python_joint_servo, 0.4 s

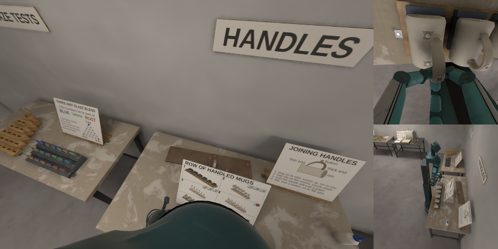R joints -69 -30 142 4 -86 -171, 97 128 144, -23 -17 -96, -42 -87 26, 8, tips 0 -12 151, 10 6 152, -11 7 152. Torso joints 819. Base. Head 18 48. Camera 105 24 893, 64 21 -74, 31 -95 0
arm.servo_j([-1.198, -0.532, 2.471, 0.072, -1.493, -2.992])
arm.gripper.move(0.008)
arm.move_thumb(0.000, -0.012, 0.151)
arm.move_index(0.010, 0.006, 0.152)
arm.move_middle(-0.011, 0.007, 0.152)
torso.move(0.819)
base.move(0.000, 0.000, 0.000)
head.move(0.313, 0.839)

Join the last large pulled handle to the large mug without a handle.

arm.servo_j([-1.235, -0.517, 2.441, 0.048, -1.483, -2.950])
arm.gripper.move(0.000)
arm.move_thumb(-0.001, -0.005, 0.148)
arm.move_index(-0.001, 0.006, 0.148)
arm.move_middle(0.004, -0.004, 0.142)
